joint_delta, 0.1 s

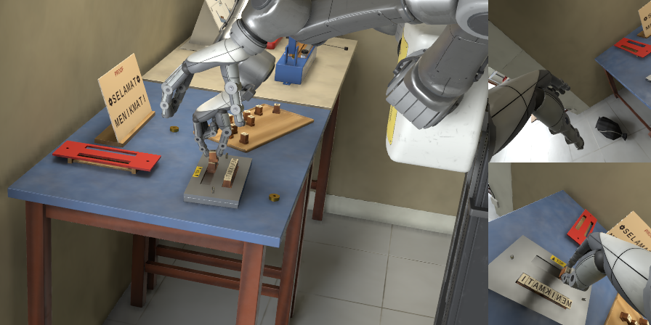R joints 94 43 -98 113 -120 65 -84, 525 -44 74, -14 -1 -99, 99 8 -14, 3, tips 16 36 134, 17 64 135, 7 48 67, -11 46 60. L joints 34 133 -28 144 93 -40 54, 445 400 332, 0 0 -100, -100 0 0, 104, tips 9 10 133, 25 -112 135, 6 -113 135, -11 -113 131. Torso joints 683. Base. Camera 152 1683 815, 15 -90 -40, -97 -21 9

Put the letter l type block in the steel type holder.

R497498499497497499501497t501517494i503483494m500500500r500500500 B500500500
